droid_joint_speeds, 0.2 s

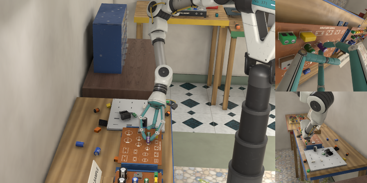R joints 9 71 -71 110 -43 -19 98, 429 -224 47, 64 38 -67, 58 33 75, 35, tips 0 46 164, 11 7 199, -12 6 199. Torso joints 525. Base. Camera 1498 844 1033, -61 -65 -45, -74 67 2

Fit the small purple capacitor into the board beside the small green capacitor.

[-0.02, -0.01, 0.02, -0.03, -0.03, 0.02, 0.02, 0.89, 0.000, 0.000, 0.000, 0.000, 0.000, 0.000, 0.000, 0.000, 0.000, 0.000, 0.000, 0.000, 0.00]
